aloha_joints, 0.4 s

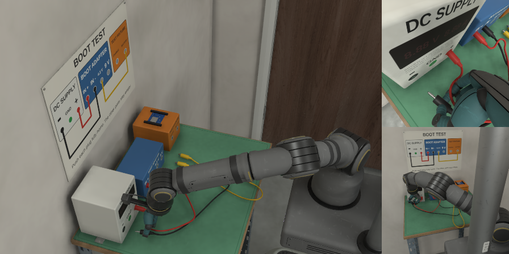R joints -66 55 -49 70 32 63 105, 511 324 33, 10 53 -84, 21 -84 -50, 1, tips 16 30 90, 15 48 92, 5 38 52. Torso joints 482. Base. Camera 159 953 1061, 25 -70 -67, -95 -32 -1
[-1.154, 0.960, -0.862, 1.217, 0.553, 1.094, 1.827, 0.01, 0.016, 0.030, 0.090, 0.015, 0.048, 0.092, 0.005, 0.038, 0.052, 0.482, 0.000, 0.000, 0.000]

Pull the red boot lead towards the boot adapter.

[-1.103, 1.046, -0.874, 1.056, 0.570, 1.202, 2.003, 0.00, 0.019, 0.052, 0.075, 0.021, 0.027, 0.075, 0.005, 0.038, 0.052, 0.482, 0.000, 0.000, 0.000]
